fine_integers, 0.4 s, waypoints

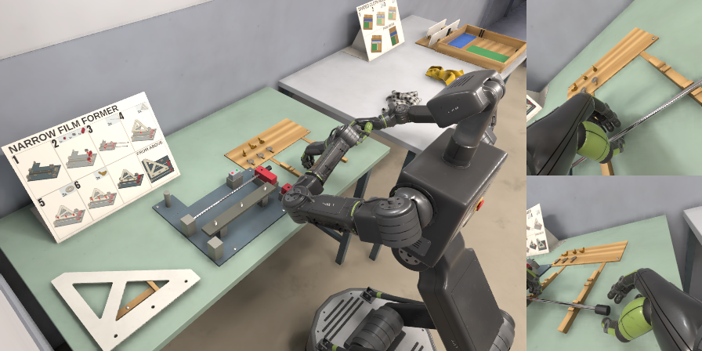R 469 -329 32, -1 82 -57, 100 1 0, 31, tips 15 24 124, 23 69 125, 6 69 126, -10 40 66, -21 39 60. L 466 -81 38, -1 1 -100, -100 -1 1, 18, tips 15 -30 124, 21 -63 125, 4 -63 125, -12 -64 121, -27 -66 109. Base. Camera -131 895 980, 49 -56 -67, -72 -69 5
46873,-32870,3159,-16327,-16477,-8467,3057,1474,2388,12432,2348,6941,12547,646,6949,12558,-976,4000,6582,-2144,3880,5981,46563,-8066,3800,-22271,22147,229,1767,1464,-3046,12416,2056,-6308,12544,382,-6319,12544,-1237,-6364,12142,-2699,-6557,10918,0,0,0

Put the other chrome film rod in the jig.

46822,-30864,2114,-16340,-16479,-8459,3055,1495,2347,12432,2351,6935,12549,668,6897,12512,-984,4073,6503,-2124,3875,5985,46755,-8095,1918,-22230,22105,127,1756,1465,-2993,12411,1987,-6369,12460,407,-6403,12552,-1235,-6405,12153,-2724,-6615,10912,20,4,1
